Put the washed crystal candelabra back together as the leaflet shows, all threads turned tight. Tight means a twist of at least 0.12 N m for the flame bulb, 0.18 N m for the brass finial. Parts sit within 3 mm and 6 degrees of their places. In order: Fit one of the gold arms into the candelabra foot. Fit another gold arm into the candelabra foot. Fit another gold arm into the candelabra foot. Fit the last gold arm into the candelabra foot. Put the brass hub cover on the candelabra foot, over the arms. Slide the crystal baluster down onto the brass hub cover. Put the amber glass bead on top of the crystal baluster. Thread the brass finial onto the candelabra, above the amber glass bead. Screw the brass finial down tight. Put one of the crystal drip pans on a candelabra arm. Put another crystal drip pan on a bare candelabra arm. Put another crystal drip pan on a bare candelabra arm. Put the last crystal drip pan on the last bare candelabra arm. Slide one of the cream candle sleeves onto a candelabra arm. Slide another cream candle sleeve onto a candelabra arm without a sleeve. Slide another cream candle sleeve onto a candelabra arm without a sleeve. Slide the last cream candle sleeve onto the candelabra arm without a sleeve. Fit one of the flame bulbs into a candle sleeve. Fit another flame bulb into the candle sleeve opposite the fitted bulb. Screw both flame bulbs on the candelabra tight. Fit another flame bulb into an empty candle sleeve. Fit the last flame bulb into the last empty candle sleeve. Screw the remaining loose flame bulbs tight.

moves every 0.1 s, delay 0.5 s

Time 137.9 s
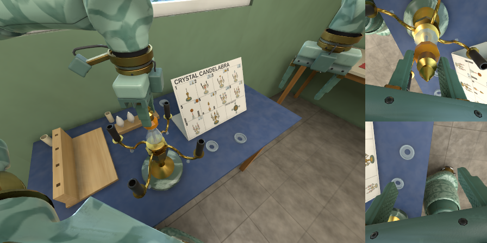C548 R591561341500600500579500438087e603510270 L480559311500600500501500600036e409509318 E521548

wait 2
L499500499500523500500
L499500499500545500500
L500500499500555500500
L500500499500556500500e499494497
L500500500500556500500
L500500500500557500500
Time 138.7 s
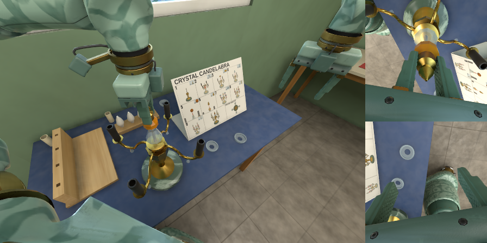C548 R591561341500600500579500438087e603510269 L480559311500600500503500600025e409509318 E521548

L500500500500555500500
L500500500500555500500
L500500500500556500500
L501500500500556500500e500495498
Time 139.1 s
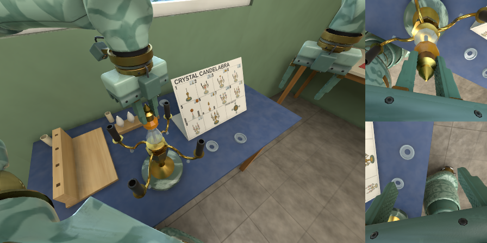C548 R591560341500600500579500438087e603510269 L480559311500600500574500568025e409508317 E521548

L501500500500557500500
L501500500500556500500
L501500500500555500500
L501500500500556500500
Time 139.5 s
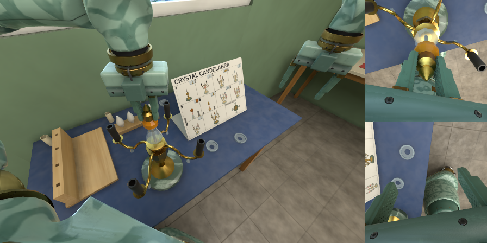C548 R591560341500600500579500438087e603510270 L480559311500600500600500494025e409507317 E521548

L501500499500557500500
L501500499500556500500e500495498
L501500499500555500500
L501500499500555500500
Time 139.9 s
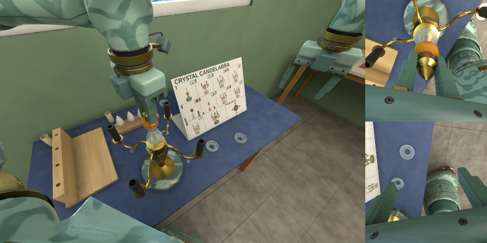C548 R591560341500600500579500438087e603510270 L480559311500600500564500423025e409506316 E521548

L501500499500556500500
L501500499500557500500
L501500498500557500500
L501500498500556500500e500497499
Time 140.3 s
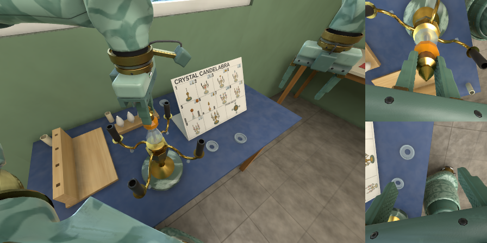C548 R591560341500600500579500438087e603510269 L480559311500600500488500401025e409505315 E521548

L501500498500556500500
L501500498500556500500
L500500498499556500500
L500500498499552500500e500497498
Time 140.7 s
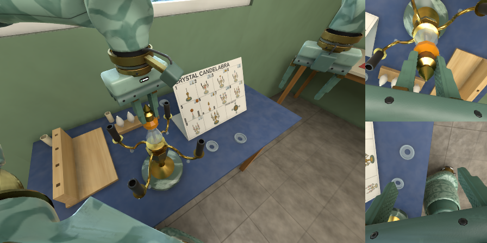C548 R591560341500600500579500438087e603510269 L480559311500600500420500440025e409504315 E521548

L500500498500533500500
L500500498500513500511
hold
hold
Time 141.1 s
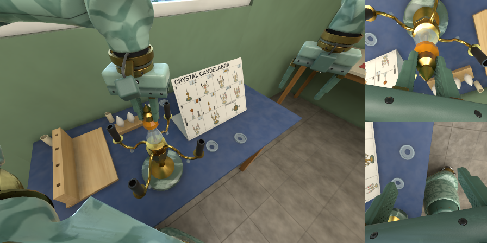C548 R591561341500600500579500438087e603510269 L480559311500600500402500518025e409504315 E521548

hold
hold
hold
L500499500500496500500
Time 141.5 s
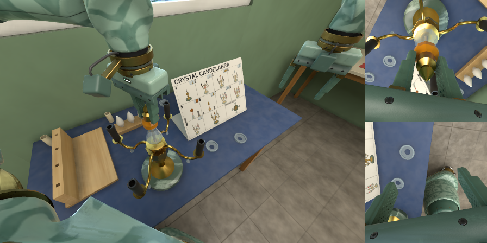C548 R591560341500600500579500438087e603510269 L480559311500600500416500555036e408503314 E521548

L500499500500477500500
L500500499500457500500
L500500499500446500500
L500500499500444500500
L500500500500443500500e500500500
L500499500500444500500
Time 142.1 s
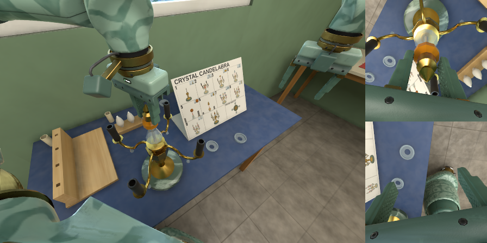C548 R591560341500600500579500438087e603510270 L480559311500600500415500553036e409503314 E521548

L500499499500444500500
L500500499500443500500
L500500500500443500500
L500499500501444500500
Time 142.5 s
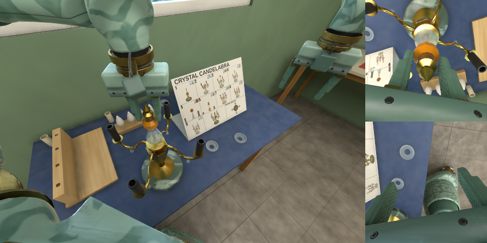C548 R591560341500600500579500438087e603510270 L480559311500600500401500486036e409504315 E521548

L500499500501444500500e500500500
L500500499500445500500
L500500499500444500500
L499500500500444500500
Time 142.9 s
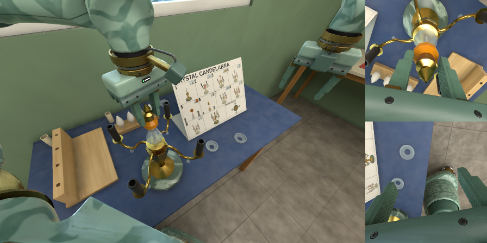C548 R591561341500600500579500438087e603510270 L480559311500600499442500418036e409504315 E521548

L499499500500444500500
L500499500500444500500e500500500
L500500499501444500500
L500500499501445500500
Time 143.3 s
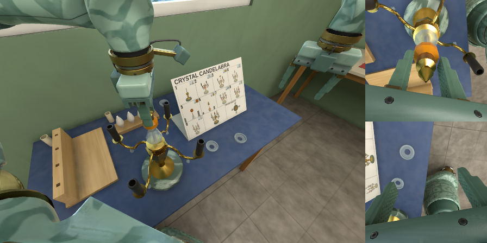C548 R591560341500600500579500438087e603510270 L481559311500600500519500402036e409505316 E521548

L499500499500445500500
L499499500500444500500
L500499500500444500500e500501501
L500500499500444500500
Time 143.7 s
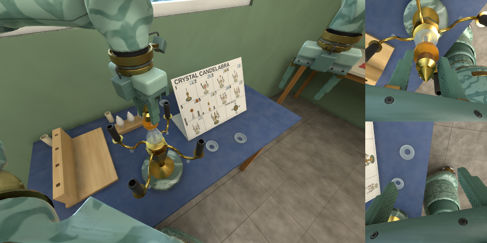C548 R591560341500600500579500438087e603510269 L480559311500600500585500447036e409506316 E521548

L500500499500444500500
L500500499500444500500
L500499499500444500500
L500500499500448500500e499500500
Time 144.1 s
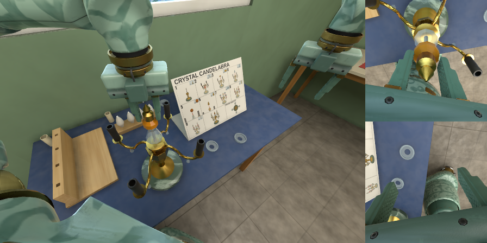C548 R591560341500600500579500438087e603510269 L480559311500600500597500524036e409508317 E521548

L499500499500467500500
L499499499500487500500
hold
hold
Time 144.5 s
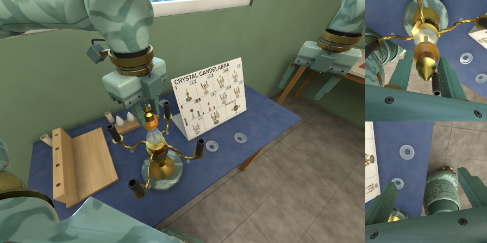C548 R591561341500600500579500438087e603510270 L480559311500600501549500587036e409509318 E521548

L500500500500501500464
hold
L500500499
hold
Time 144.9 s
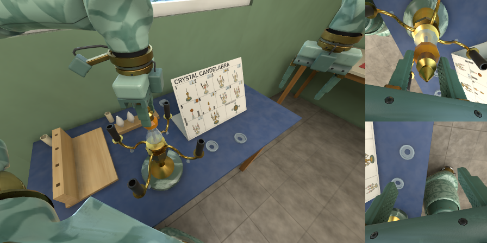C548 R591560341500600500579500438087e603510270 L480559311500600500501500600036e409509317 E521548

hold
hold
hold
hold
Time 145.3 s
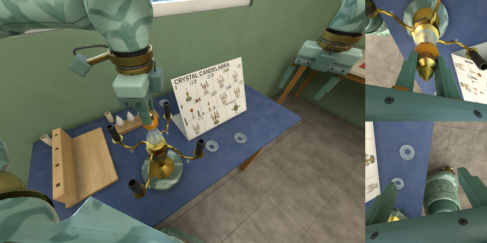C548 R591560341500600500579500438087e603510269 L480559311500600500501500600025e409509317 E521548

L500500499500522500500
L500500499500545500500
L500500499500556500500
L500500499500557500500
L500500499500556500500
L500500499500556500500
L500500499500556500500e500496498
L500500499500557500500
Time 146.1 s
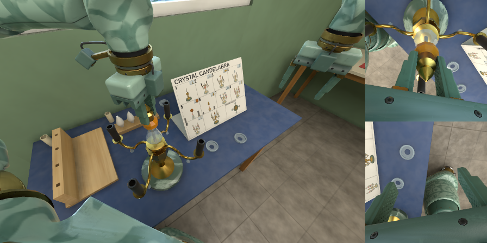C548 R591560341500600500579500438087e603510269 L480559311500600500541500591025e409509317 E521548

L501500499500556500500
L501500499500556500500
L501500499500556500500e499496498
L501500499500556500500
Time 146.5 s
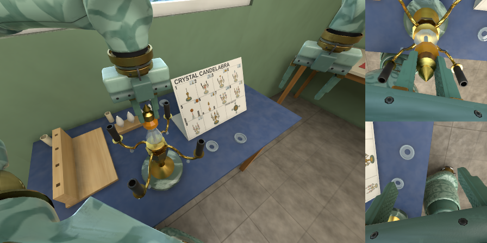C548 R591560341500600500579500438087e603510269 L480559311500600500594500533025e409508317 E521548

L501500499500556500500
L501500499500556500500
L501500499500556500500
L501500499500556500500e500495498
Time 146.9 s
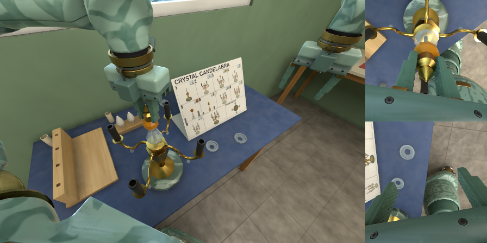C548 R591561341500600500579500438087e603510269 L480559311501600500589500453025e409507316 E521548

L501500499500557500500
L501500499500556500500
L500500499500556500500
L500500499500557500500
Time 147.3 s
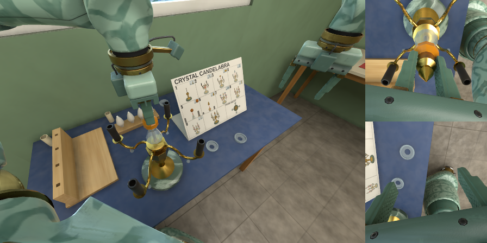C548 R591560341500600500579500438087e603510269 L480559311501600500527500404025e409506316 E521548

L500500499500555500500
L500500499500554500500e501496498
L500500499500554500500
L500500499500553500500
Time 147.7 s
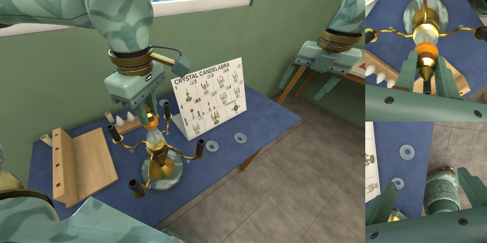C548 R591561341500600500579500438087e603510270 L480559311500600500449500414025e409505315 E521548

L500500500500553500500
L500500500500552500500
L500500500500536500500
L500500499500517500500
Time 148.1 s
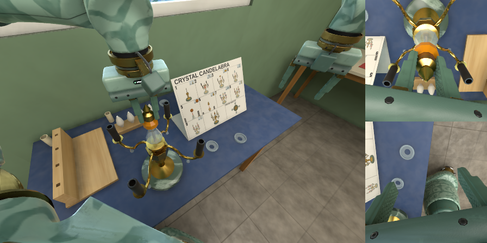C548 R591560341500600500579500438087e603510270 L480559311500600500403500476025e408504315 E521548

L500500499500506500500
hold
hold
L500500499500500500515
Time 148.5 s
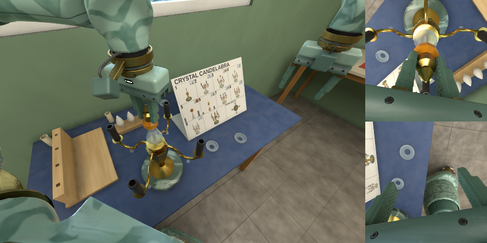C548 R591560341500600500579500438087e603510269 L480559311500600500411500546025e408503315 E521548

hold
hold
hold
hold
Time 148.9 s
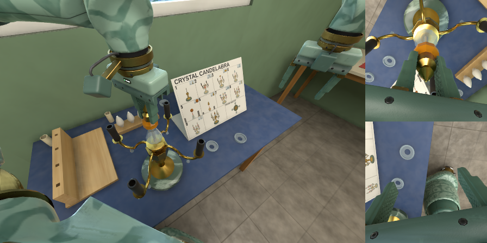C548 R591560341500600500579500438087e603510269 L480559311500600500416500554025e408503314 E521548

hold
L500498499500499500500
L500492499500493500500
L500485500500484500500e500489494
L500477500501473500500e500487493
L499474502501464500540e500489493
L496487512502460499540
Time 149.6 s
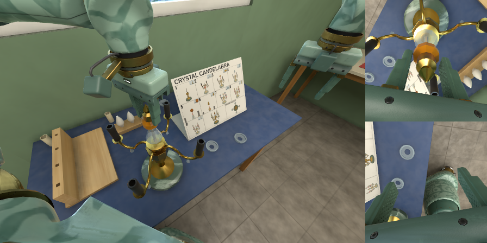C548 R591560341500600500579500438087e603510269 L480559311500600500416500554040e408503315 E521548

L492505524504459499533
L488520534505459498500
L487527538506459496500
L487530539506459495500
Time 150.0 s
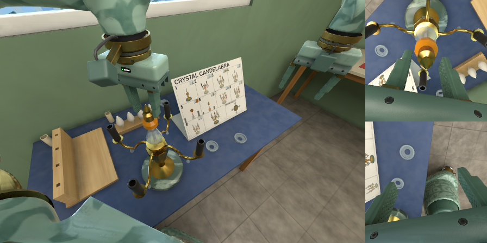C548 R591560341500600500579500438087e603510270 L480552311500600500404500528041e408500313 E521548

L487531539507459495500
L487530539507460494500
L487531540507459493500
L486531540506459492500
